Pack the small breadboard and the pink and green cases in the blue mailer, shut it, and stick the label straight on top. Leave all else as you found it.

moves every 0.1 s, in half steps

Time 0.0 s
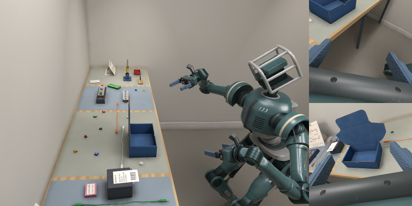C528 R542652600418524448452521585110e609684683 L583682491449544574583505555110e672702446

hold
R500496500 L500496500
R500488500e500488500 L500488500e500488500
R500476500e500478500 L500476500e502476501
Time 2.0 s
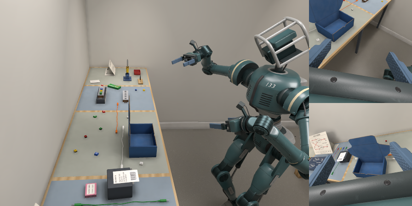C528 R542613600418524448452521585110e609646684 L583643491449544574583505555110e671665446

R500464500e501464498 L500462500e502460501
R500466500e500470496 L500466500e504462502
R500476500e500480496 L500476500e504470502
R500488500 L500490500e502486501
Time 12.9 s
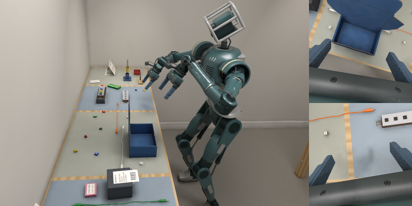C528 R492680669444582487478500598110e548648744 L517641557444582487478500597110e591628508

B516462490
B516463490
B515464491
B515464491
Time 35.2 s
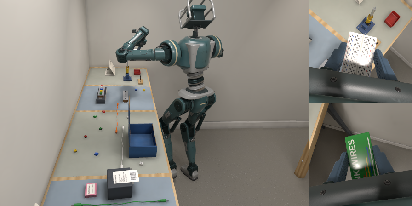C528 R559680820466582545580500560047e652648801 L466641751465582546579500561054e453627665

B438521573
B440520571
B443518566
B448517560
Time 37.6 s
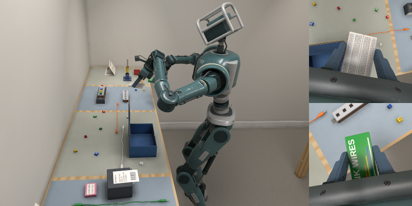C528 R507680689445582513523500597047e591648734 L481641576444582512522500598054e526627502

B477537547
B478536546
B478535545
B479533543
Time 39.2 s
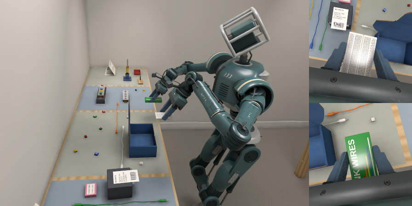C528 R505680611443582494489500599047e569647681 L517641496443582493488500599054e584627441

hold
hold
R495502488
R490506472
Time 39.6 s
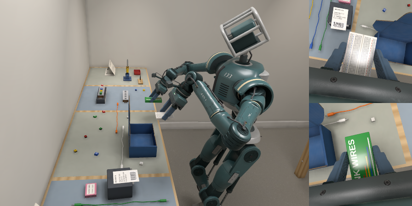C528 R505680611443582494489500599047e569648680 L517641496443582493488500599054e583627441

R481514447
R472518426
R467520414500498500500
R467522409
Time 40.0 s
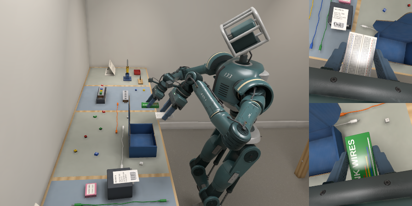C528 R499684595444582494489500599047e558655667 L517641495443582493488500599054e583627441

R467522407
R467522407
R465522406499498502500
R467522409
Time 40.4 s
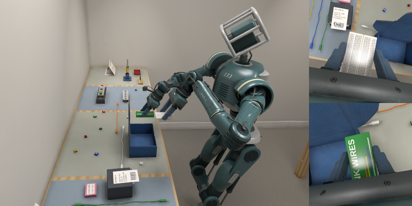C528 R492689575444582493488500599047e549659648 L517641495443582493488500599054e583627441

R472528418
R476538430
R482552454500498500500
R489566474
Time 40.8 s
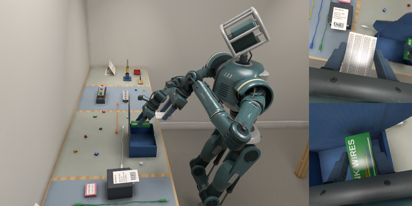C528 R487698559444582493487500599047e546661633 L517641495443582493488500599054e583627441

R496576491
R501580498
R502572501
R501560503
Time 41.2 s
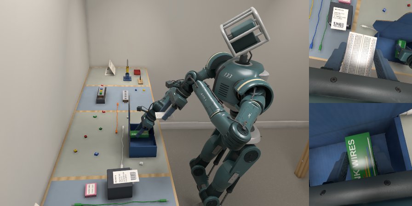C528 R486714558444582493487500599047e549667630 L517641495443582493488500599054e584627441

R499540502
R500526500500500500510
R500512500
hold
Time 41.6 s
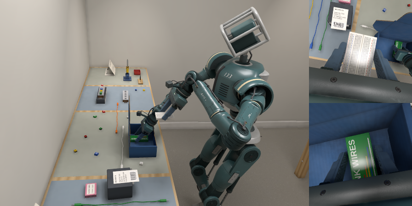C528 R486720558444582493487500599057e551668629 L517641495443582493488500599054e584627441

hold
L500502500
L499512502
R500498500 L496526503
R500486500 L493548505
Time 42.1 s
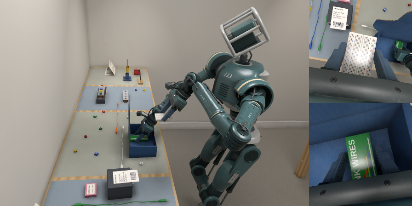C528 R486720558444582493487500599057e551668629 L517644496443582493488500599054e584629441

R500470500 L491570509
R500444500 L487584511
R500420500 L487592511
R501408503 L487594511
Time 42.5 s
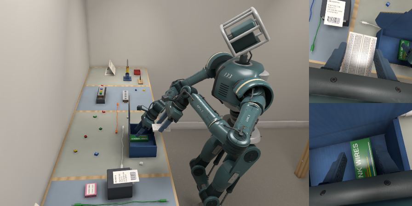C528 R486709558444582493487500599057e548665631 L514661498444582493488500599054e585636441

R505410512 L487592511502498501500
R512424532 L488586509
R520442554 L488578509
R526462573500502500500e519496570 L492556507
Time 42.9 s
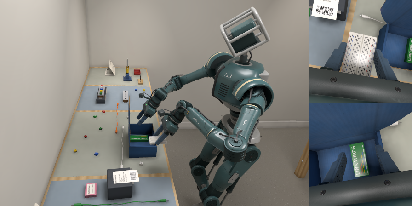C528 R489692565444582493487500599057e546659639 L511680500443582493487500599054e586644443

R532472588 L495534504
R535478594 L499514502
R535478594
R535478594 L500500500
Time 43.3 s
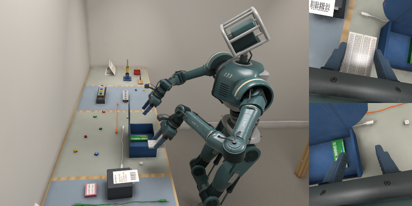C528 R496686585443582493488500599057e553657658 L510685500443582493488500599054e586645444

R533478593500502500500
R532480588
R531482581
R523484563
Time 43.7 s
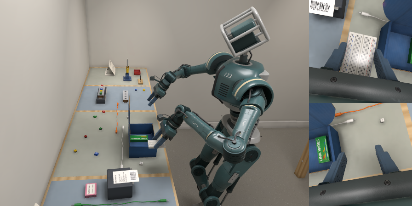C528 R503682604443582493488500599057e565650676 L510685500443582493488500599054e586645444

R514490537
R505496516
hold
hold
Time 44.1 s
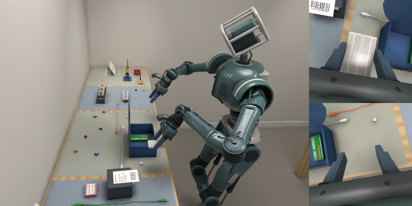C528 R505680609443582493488500599057e568648680 L510685500443582493488500599054e586645444

L493502510
L484504525
L468510546
L457514563
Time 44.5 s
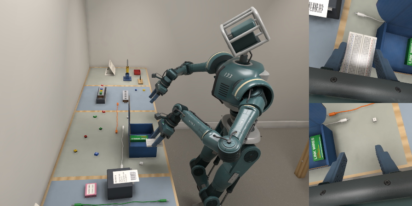C528 R505680609443582494488500599057e568648680 L506686506443582493488500599054e581648449

L448516574
L445516580
L446516582499502502500
L447516580
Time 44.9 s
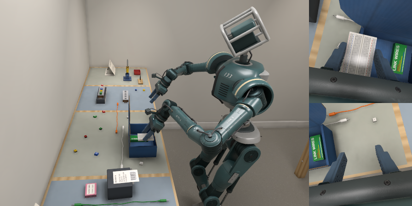C528 R505680609443582494488500599057e568648680 L495690523443582493488500599054e567652465

L453526570
L460536558
L475552537
L487566520
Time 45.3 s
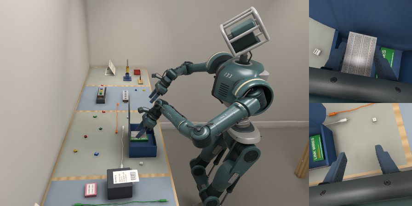C528 R505680609443582494488500599057e568648680 L486698535443582493488501599054e561655478

L495576509
L501578503
L501572498
L500558500
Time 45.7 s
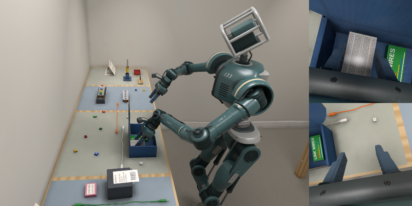C528 R505680609443582494488500599057e568648680 L485714536443582493488500599054e563661482

L500540500
L501526498500500500510
hold
L500502500
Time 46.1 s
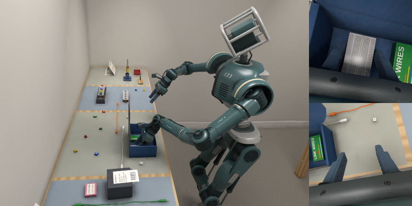C528 R505680609443582494488500599057e568648680 L485721536443582493488500599063e564663483

L500500500
hold
hold
L500498500
L500484500
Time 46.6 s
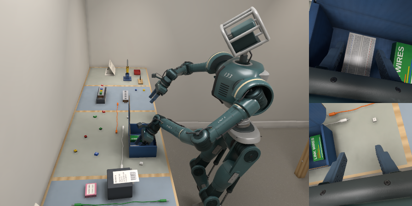C528 R505680609443582494488500599057e568648680 L485720536443582493488500599064e564663483

L500466500
L500436500
L501412498
L503400495
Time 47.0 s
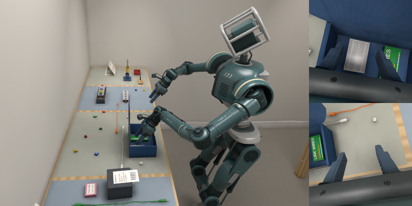C528 R505680609443582494488500599057e568648680 L486705536443582493488500599064e562659480

L507400490
L518404476
L529414459
L539420446
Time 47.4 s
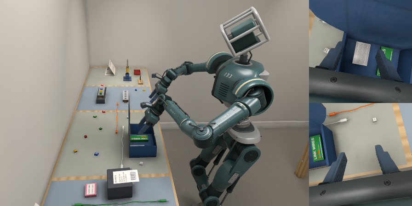C528 R505680609443582494488500599057e568648680 L491684530443582493488500599064e561651472

L544422440
L547424439
L547424439
L547424439
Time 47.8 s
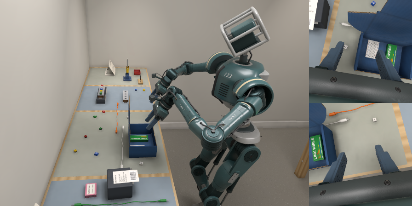C528 R505680609443582494488500599057e568648680 L501667516443582493488500599064e567643459

L548424437
L548426437
L545424438
L544428440
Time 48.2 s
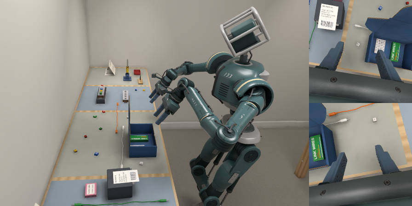C528 R505680609443582494488500599057e568648680 L512650503443582493488500599064e576635448

L541432445
L531448460
L519468474
L507486488
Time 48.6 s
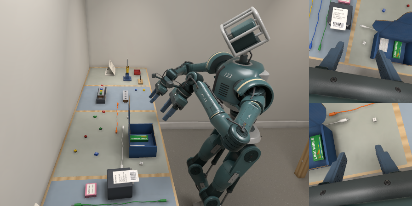C528 R505680609443582494488500599057e568648680 L518641495443582493488500599064e583629441

hold
L500500500
hold
B500500499
B503504493
